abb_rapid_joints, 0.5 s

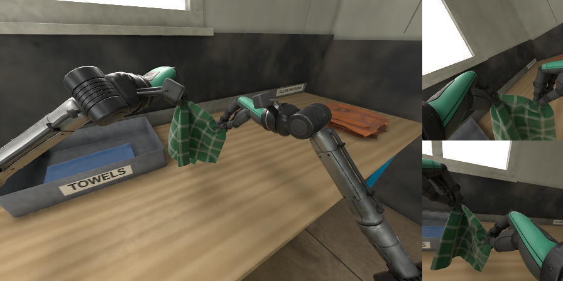R joints 52 24 -23 112 42 -61 38, 609 -35 234, 32 63 -71, 87 10 48, 0, tips 19 39 125, 22 52 126, 7 47 125, -13 47 121, -28 49 109. L joints 77 45 -48 121 28 -62 59, 606 74 305, 62 -30 -72, -73 10 -67, 0, tips 17 -40 125, 20 -54 127, 4 -49 126, -13 -47 122, -27 -49 109. Torso joints 179. Base. Head 0 20. Camera 187 0 444, 85 0 -53, 0 -100 0
T_ROB_R: MoveAbsJ [51.8,24.5,-22.9,112.4,41.8,-60.7,38.5], vmax, fine, tool0;
T_ROB_R: g_MoveTo 0.0;
T_ROB_R: Set_thumb [18.7,39.2,124.9];
T_ROB_R: Set_index [21.8,52.5,126.3];
T_ROB_R: Set_middle [7.3,46.7,124.7];
T_ROB_R: Set_ring [-12.5,47.0,121.5];
T_ROB_R: Set_little [-27.9,49.4,109.2];
T_ROB_L: MoveAbsJ [77.4,45.4,-47.9,120.8,27.5,-62.3,59.1], vmax, fine, tool0;
T_ROB_L: g_MoveTo 0.0;
T_ROB_L: Set_thumb [17.3,-39.8,125.1];
T_ROB_L: Set_index [19.8,-54.2,126.7];
T_ROB_L: Set_middle [4.4,-49.3,125.5];
T_ROB_L: Set_ring [-12.8,-47.0,121.8];
T_ROB_L: Set_little [-27.2,-48.8,109.0];
Set_torso [179.0];
Set_base [0.0,0.0,0.0];
Set_head [0.1,20.2];

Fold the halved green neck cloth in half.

T_ROB_R: MoveAbsJ [50.4,23.2,-22.3,110.4,45.2,-59.6,38.8], vmax, fine, tool0;
T_ROB_R: Set_thumb [20.5,77.4,103.0];
T_ROB_R: Set_index [18.4,26.1,113.2];
T_ROB_R: Set_middle [4.8,37.6,119.6];
T_ROB_R: Set_ring [-12.6,47.1,121.6];
T_ROB_R: Set_little [-27.8,49.4,109.2];
T_ROB_L: MoveAbsJ [77.4,45.5,-47.9,121.0,27.6,-62.4,59.1], vmax, fine, tool0;
T_ROB_L: Set_thumb [17.3,-60.0,117.6];
T_ROB_L: Set_index [19.5,-37.9,120.5];
T_ROB_L: Set_middle [4.7,-44.2,123.1];
T_ROB_L: Set_ring [-12.8,-47.2,121.9];
T_ROB_L: Set_little [-27.1,-48.8,109.0];
Set_head [0.1,20.3];
